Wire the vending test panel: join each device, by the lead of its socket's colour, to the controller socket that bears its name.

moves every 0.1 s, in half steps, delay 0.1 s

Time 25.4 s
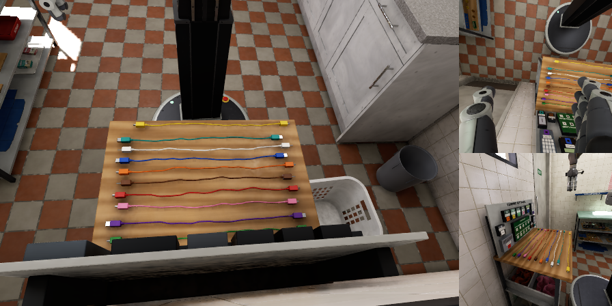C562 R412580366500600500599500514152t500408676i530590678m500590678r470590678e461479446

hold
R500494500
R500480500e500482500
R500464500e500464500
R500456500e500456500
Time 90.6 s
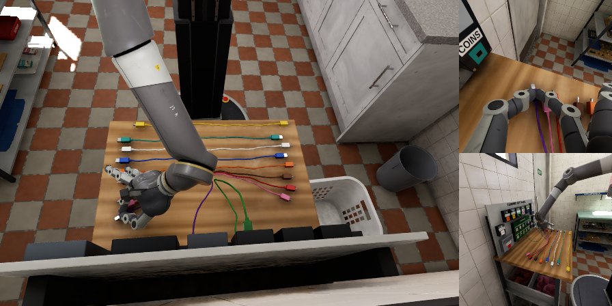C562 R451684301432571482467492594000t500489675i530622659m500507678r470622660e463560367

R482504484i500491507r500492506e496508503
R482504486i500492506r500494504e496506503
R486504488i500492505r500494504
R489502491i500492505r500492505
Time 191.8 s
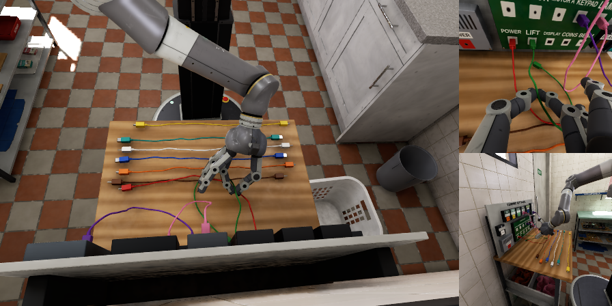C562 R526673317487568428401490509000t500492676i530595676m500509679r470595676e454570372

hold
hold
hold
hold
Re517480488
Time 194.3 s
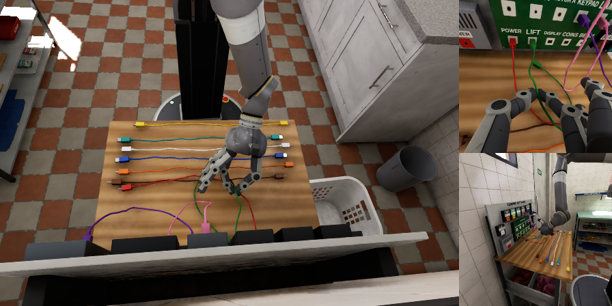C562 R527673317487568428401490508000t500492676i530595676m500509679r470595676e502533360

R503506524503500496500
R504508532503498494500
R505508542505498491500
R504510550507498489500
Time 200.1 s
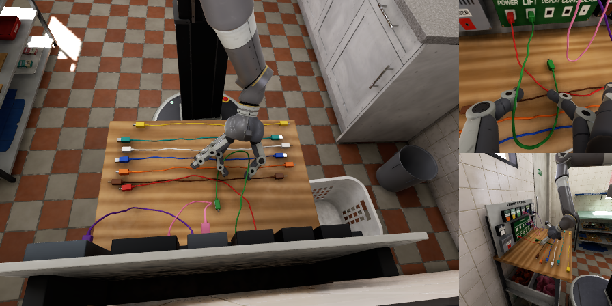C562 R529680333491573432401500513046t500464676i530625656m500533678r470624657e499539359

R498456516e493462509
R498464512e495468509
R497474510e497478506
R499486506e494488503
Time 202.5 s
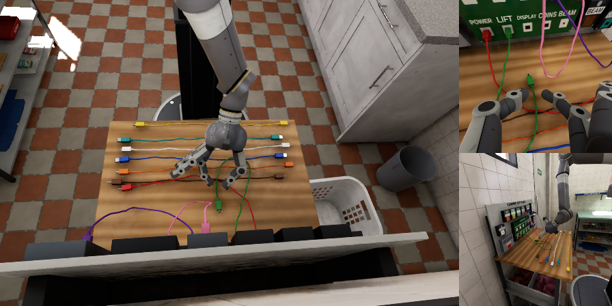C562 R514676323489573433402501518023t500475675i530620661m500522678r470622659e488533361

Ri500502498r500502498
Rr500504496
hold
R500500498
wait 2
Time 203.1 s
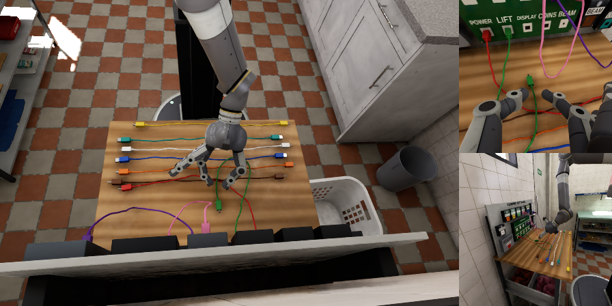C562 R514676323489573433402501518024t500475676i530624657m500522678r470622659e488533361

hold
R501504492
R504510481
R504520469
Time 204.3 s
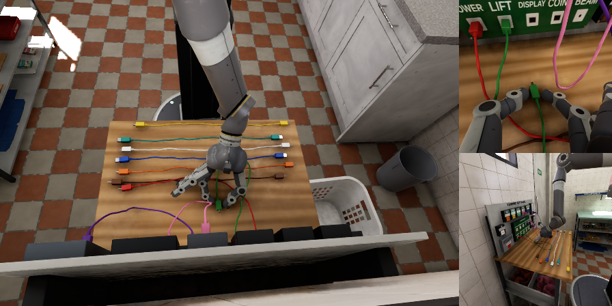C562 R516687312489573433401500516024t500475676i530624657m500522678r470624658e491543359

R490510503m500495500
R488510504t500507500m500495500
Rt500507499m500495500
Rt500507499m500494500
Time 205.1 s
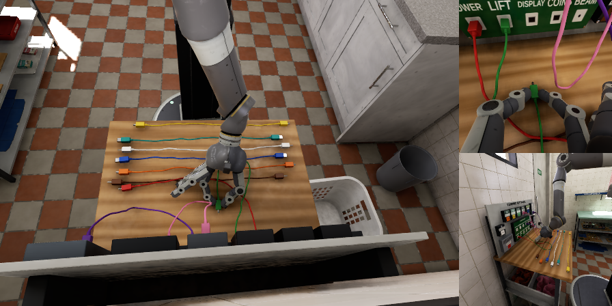C562 R515687312489573433401500516011t500480676i530623658m500515678r470623658e491543359

Rt500520491i500492506
R494506501i500492506r500492506
R496500501i500492505r500492506
R499486504i500492505r500492506
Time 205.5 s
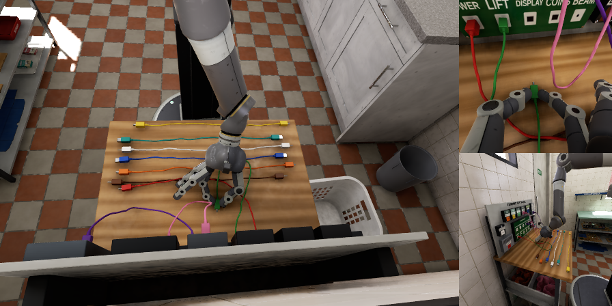C562 R514687313488574433401499517010t500481676i530612667m500514677r470620661e491542359

R502464512i500492505r500492506
R505442524i500492505r500492506
R507428539t500515494i500492505m500480491r500492505
R508420549t500512496i500493504m500484494r500492505
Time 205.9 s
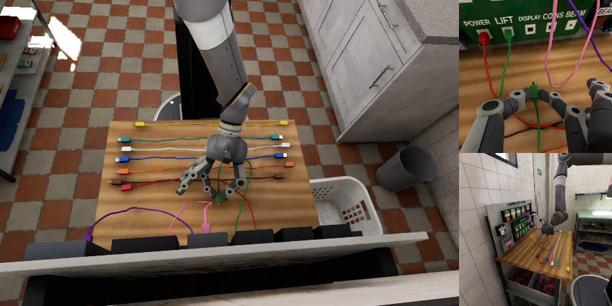C562 R515677317490573433401501517010t500481676i530603673m500514677r470611668e489535360

R509416555t500514495m500481492r500492505
R509414553t500516494i500498501m500478490r500492505
R510410545500498500500t500518492m500475488r500493504e499416536
R508408531t500520491m500473486r500496502
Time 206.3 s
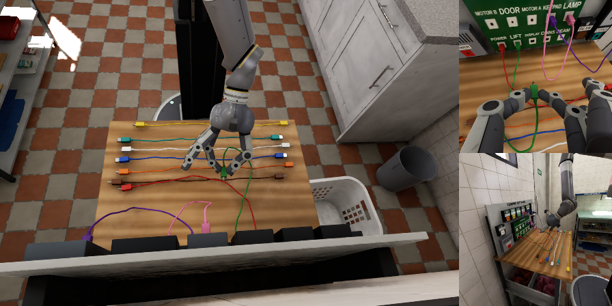C562 R517658328491573433401502516010t500481676i530598676m500514678r470602674e489518366

R510406513500496500500t500519492
R511408489500494500500r500499500
R511416464500492500500r500498500
R510426440500492500500
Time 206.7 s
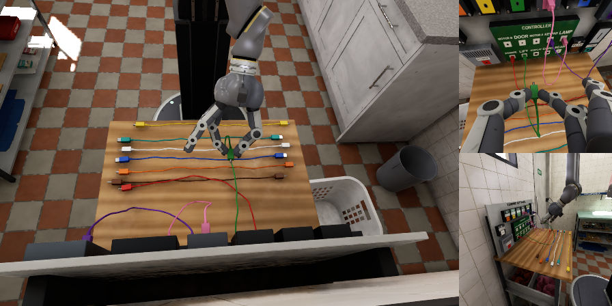C562 R520638329493573432401502512010t500481676i530597676m500514677r470598675e490497377

R510438422500492498500t500518493i500499500m500475488r500496501
R511450412500494498500t500512495m500484493r500496502
R510462406500494500500t500510497i500499500m500487495r500498501
R510472406500492500500i500498501
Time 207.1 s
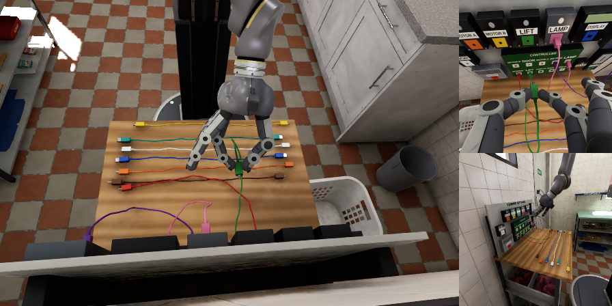C562 R522626314497573432400503508010t500481676i530596676m500514677r470595676e491486387

R507484412500492498500t500512496m500483493
R504494425500494498500t500514494m500480491e495522480
R504504441500496500500t500516494i500499500m500477490r500501500
R503508457t500518492m500475488
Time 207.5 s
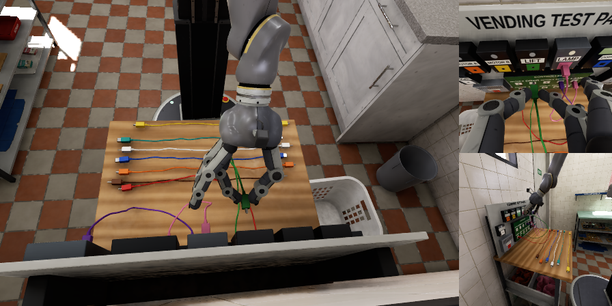C562 R524622293501573432400504502010t500481676i530595677m500515678r470594676e493488385

R501506476498498500500t500519491m500472486
R501504490t500517493m500474488r500499500
Rt500511496i500499500m500483493
Rt500508497m500487495
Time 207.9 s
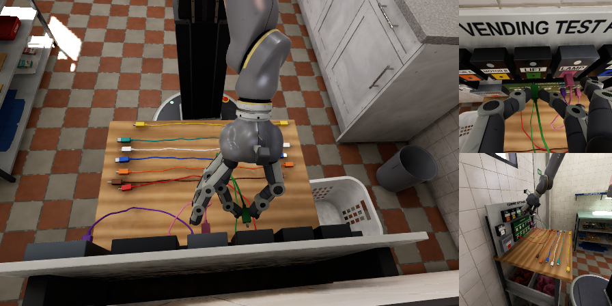C562 R524624288502573432400503501010t500482676i530594677m500515678r470594677e493491382

Ri500501500
Ri500501500
R498500500
hold
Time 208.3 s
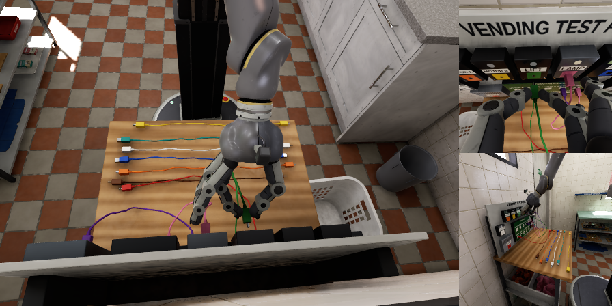C562 R524624288502573432400503501011t500481676i530594677m500515678r470594676e493491382

hold
hold
hold
R501500492500502500500
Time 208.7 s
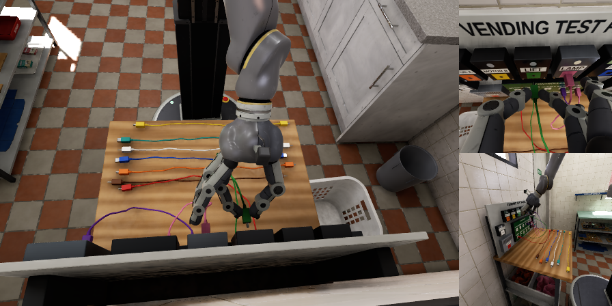C562 R524624288502573432400503501011t500481676i530594677m500515678r470594676e493491382

R502500486
R502502486502502500500
R500502488
R500498488
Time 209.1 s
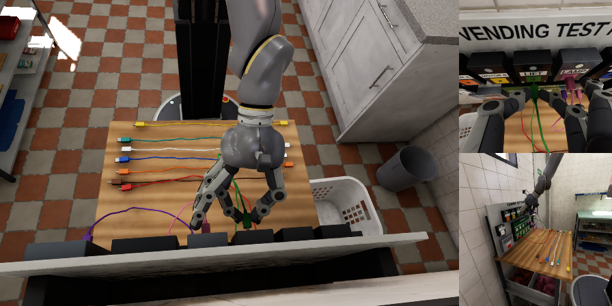C562 R524624286501573432400504502011t500481676i530594677m500515678r470594676e495492381

R500500488
R501500490
R501500490t500510496m500486494r500501500
Rt500512496m500483493
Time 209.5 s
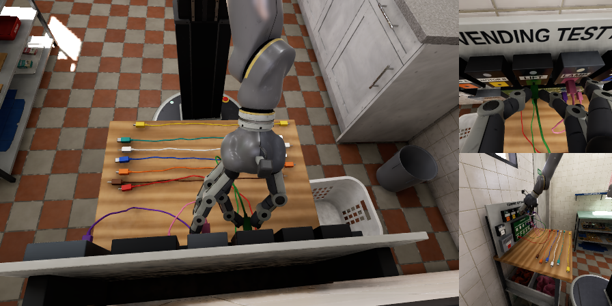C562 R524624284501574432400504502011t500481676i530594677m500515678r470594676e496492380

Rt500513495m500480491
Rt500515494m500477490
Rt500517493m500474488
Rt500518492m500472486
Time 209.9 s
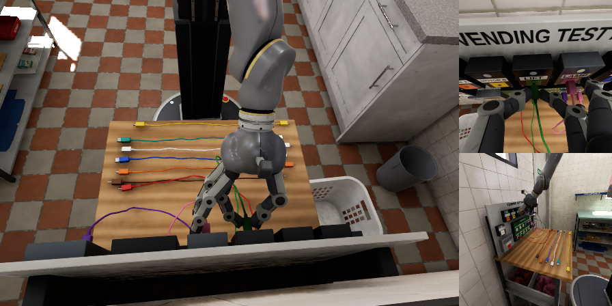C562 R524624283501574432400504502010t500482676i530594677m500515677r470595676e496493380

hold
hold
R499502490
R500502488
R500502486
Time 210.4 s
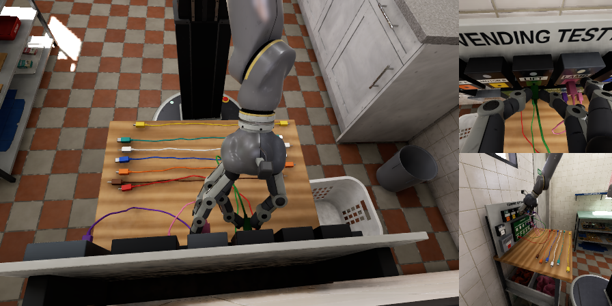C562 R524624283501574432400504502009t500482675i530594677m500515677r470595676e496493380

R500502482
R499504480
R499504480
hold
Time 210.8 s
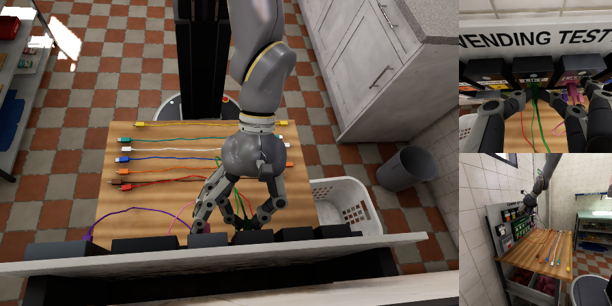C562 R525624282501574432400504503009t500482675i530595676m500515677r470595676e496493379

R498502484
hold
hold
hold
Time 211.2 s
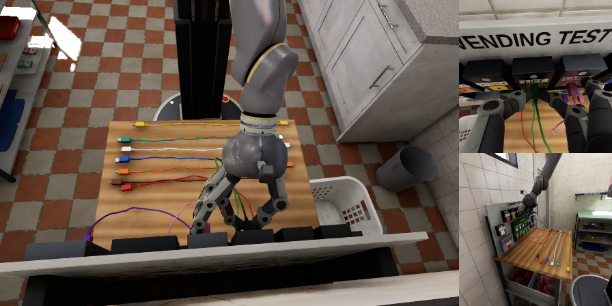C562 R525624282500574432400504504009t500482675i530595676m500515677r470595676e497494379

R499502490t500522490i500501500m500467483r500501499
R499500494t500527487i500502499m500460477r500502499
R499500496t500519491i500506497m500470485r500509496
Rt500505498i500513493m500490496r500520489
Rt500495501i500523485m500505501r500522486
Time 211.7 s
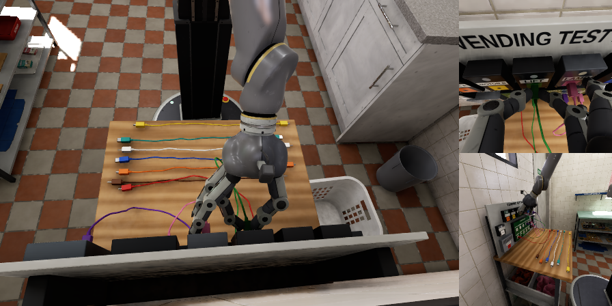C562 R525624282500573432400504503009t500482675i530599675m500515677r470600674e497493379

Rt500493501i500517489m500508501r500520486
Rt500493501i500516488m500508501
Ri500509493r500507494
R500500500t500497500i500507495m500501500
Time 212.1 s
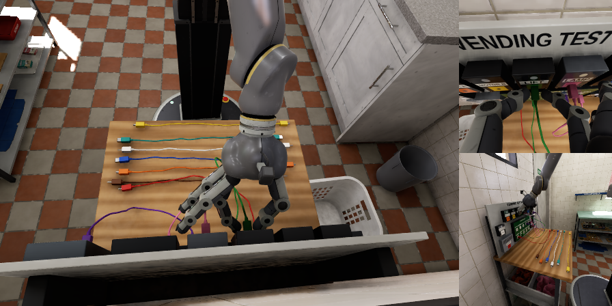C562 R525624281501574432400503502021t500477676i530618662m500521678r470622660e497493379

hold
R499508508501502504500
R498514514499506506500t500504500m500496500
R499510510m500495500
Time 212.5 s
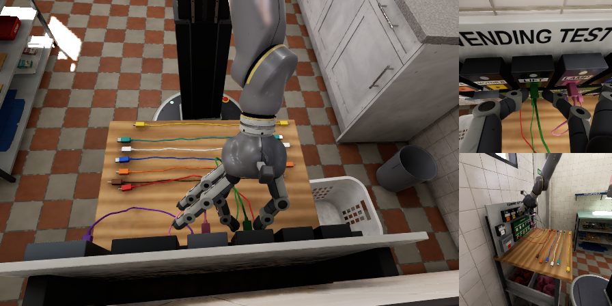C562 R524625282499574432400502503025t500475676i530624658m500523678r470624657e497494379

R499502504500502502500t500505500m500495500
Rt500505500m500495500
Rt500499500m500495500
Rt500499500m500495500
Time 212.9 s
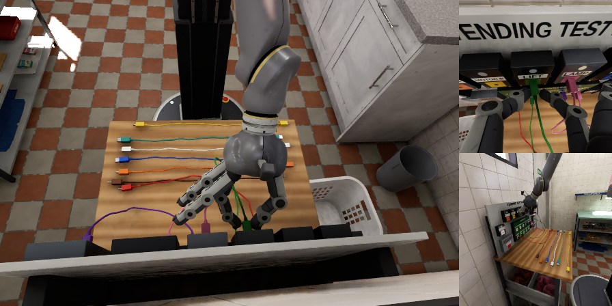C562 R524626283497573432400500505015t500479676i530623658m500517678r470624657e499494379

Rt500502499m500499499
Rt500516494i500499500m500480491r500497503
Rt500529487i500496503m500463478r500493506
Rt500537480i500493506m500451466
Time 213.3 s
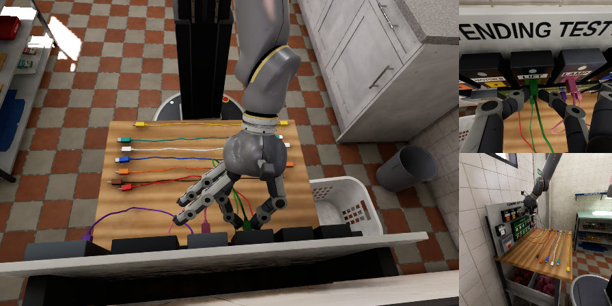C562 R524626283497573432400500505011t500480676i530621660m500514677r470624658e499494379

R498500500i500493505r500492506
R497500492i500495504m500451466r500492506
R498500482i500495503r500492506
R497498476i500494504r500492505
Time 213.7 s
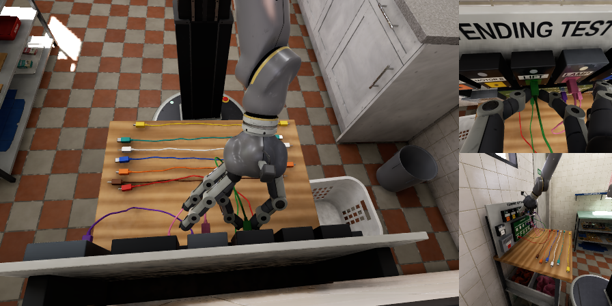C562 R524626283497574432400501505008t500482675i530612667m500514677r470614666e499494379

R496496470r500492505
R496498466i500494504r500492505
R495498464r500492505
R493496465
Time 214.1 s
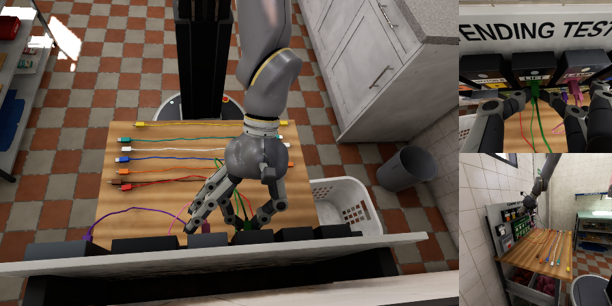C562 R525626282497574433400501505008t500483674i530606672m500514677r470605672e501495378

hold
hold
R497498478t500518492m500472486
R501500490t500499500m500499500r500501499
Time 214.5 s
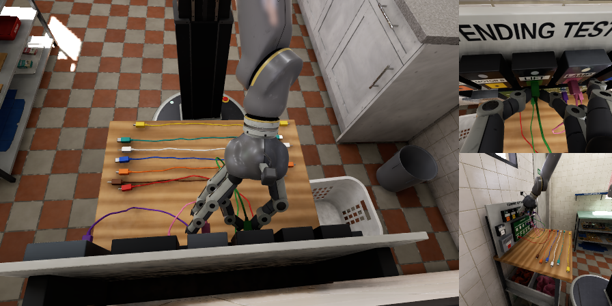C562 R525626282497574433400501505008t500483674i530603673m500514677r470600675e501495378

R499500494t500498500m500501500
R499500496t500497500m500502500
R503496506t500497500m500502500r500501500
R502486518
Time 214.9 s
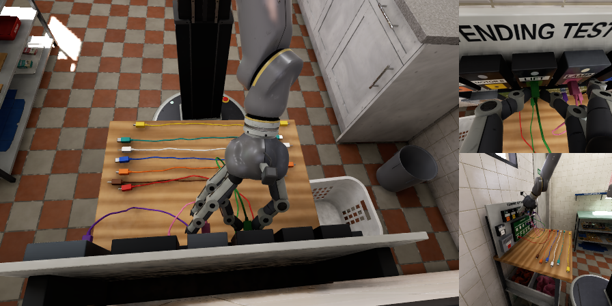C562 R525626282497573432400500505014t500479674i530603673m500517678r470601674e500494378

R496472533
R490460546t500501500
R477456557t500501500i500508495m500503500r500508495
R464458565t500499501i500514490r500515489
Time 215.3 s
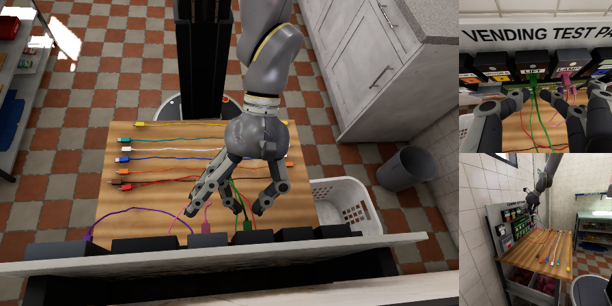C562 R524619290497573432400500505016t500478674i530603673m500518678r470601674e499488384

R451468569t500498501i500514490m500503500r500517488
R436484567m500502500r500513490
R427504556t500498501i500507495r500510492
R423522542i500505496r500507495e431504513
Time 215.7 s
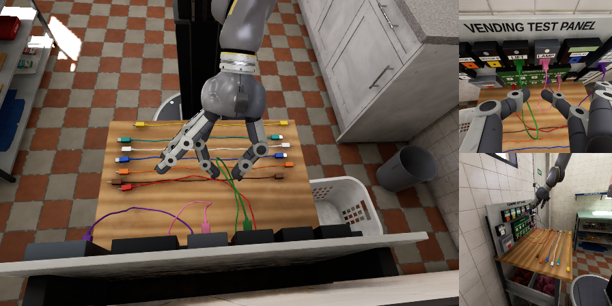C562 R514614304497573432400500505020t500477675i530615665m500521678r470617663e492478395

R424540522i500505496
R428554505i500506494
R439564484r500501499
R449570466i500504496
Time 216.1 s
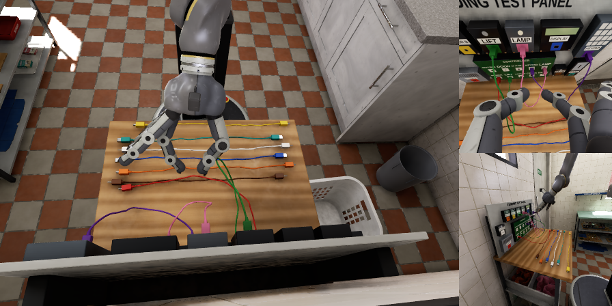C562 R495624309497573432400500505022t500476676i530621660m500522678r470624657e477483395

R460572453
R468570444
R478564440
R487556443
